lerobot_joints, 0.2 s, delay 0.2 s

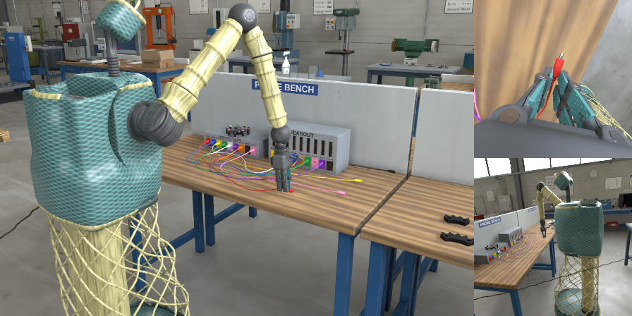R joints 138 9 -26 128 37 -11 24, 513 -470 61, 0 -8 -100, -100 -7 0, 13. Torso joints 701. Base. Camera -948 -1403 774, 73 60 -32, 63 -78 -2
{"j1.pos": 138.2, "j2.pos": 8.9, "j3.pos": -25.8, "j4.pos": 127.8, "j5.pos": 36.9, "j6.pos": -10.7, "j7.pos": 24.5, "grip.pos": 11, "t1.pos": 701.0, "forward.pos": 0.0, "left.pos": 0.0, "turn_left.pos": 0.0}

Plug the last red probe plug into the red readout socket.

{"j1.pos": 142.0, "j2.pos": 2.0, "j3.pos": -24.1, "j4.pos": 126.1, "j5.pos": 32.6, "j6.pos": -17.4, "j7.pos": 17.5, "grip.pos": 0, "t1.pos": 700.4, "forward.pos": 0.0, "left.pos": 0.0, "turn_left.pos": 0.0}
